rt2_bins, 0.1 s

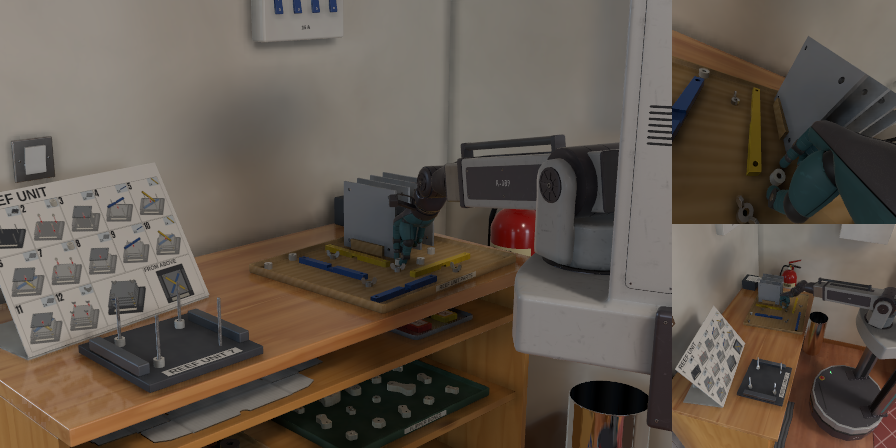R 548 -397 24, 12 10 -99, 65 -76 0, 12, tips 15 26 122, 15 69 123, 6 36 87, -8 32 78, -18 32 70. Base. Camera -214 1448 627, 43 -86 -25, -90 -45 -1

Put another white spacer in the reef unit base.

0 128 128 128 128 128 128 239 128 129 128 128 127 128 128 128 128 128 128 128 128 128 128 128 128 128
